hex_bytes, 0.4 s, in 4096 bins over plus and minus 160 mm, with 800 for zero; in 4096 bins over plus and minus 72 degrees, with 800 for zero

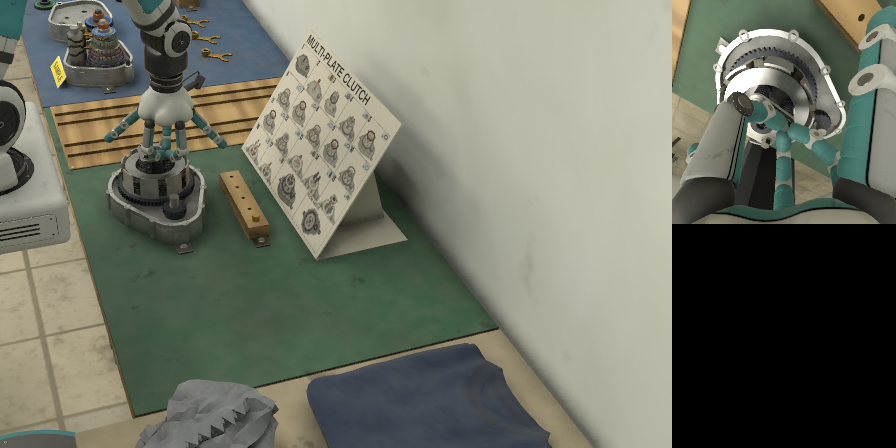R -271 936 1514, -6 100 3, 9 3 -100, 6, tips 0 -11 132, 107 -34 135, 7 10 132, -7 9 133, -108 -35 134. Base. Camera 1859, 3 58 81, 100 -6 0

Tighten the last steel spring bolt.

81083B80580780889BFFF8008117E67CF8128237F27F27E680D7F37E482B815822800800800
